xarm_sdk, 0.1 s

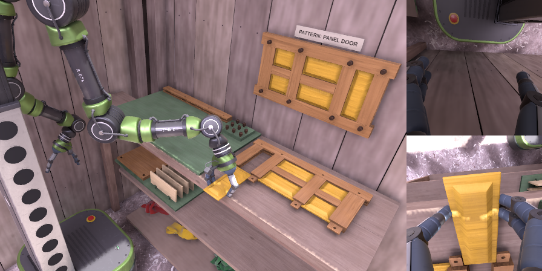R 355 -599 868, 0 3 -100, 1 100 3, 66, tips 0 -41 145, 12 42 146, -12 42 146. L 109 220 619, -17 0 -98, -98 0 17, 126, tips 0 75 145, 12 -74 147, -12 -74 147. Base. Camera -261 -1048 1574, 63 56 -54, 69 -73 5
right.set_servo_cartesian([355.3, -599.1, 868.1, 178.2, -0.2, 179.6])
right.set_gripper_position(444)
right.move_thumb(0.0, -40.8, 144.8)
right.move_index(11.5, 42.4, 146.2)
right.move_middle(-11.5, 42.2, 146.4)
left.set_servo_cartesian([109.2, 220.2, 618.8, 170.0, 0.1, -90.0])
left.set_gripper_position(850)
left.move_thumb(0.0, 75.2, 145.4)
left.move_index(11.5, -74.1, 146.5)
left.move_middle(-11.5, -74.1, 146.5)
base.move(0.0, 0.0, 0.0)

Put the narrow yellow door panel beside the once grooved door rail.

right.set_servo_cartesian([392.3, -599.7, 867.3, 178.2, -0.1, 179.6])
right.set_gripper_position(347)
right.move_thumb(0.0, -18.8, 140.9)
right.move_index(11.5, 22.8, 143.4)
right.move_middle(-11.5, 21.6, 143.5)
left.set_servo_cartesian([109.5, 219.9, 618.9, 169.9, 0.1, -90.0])
base.move(0.0, 0.1, 0.0)
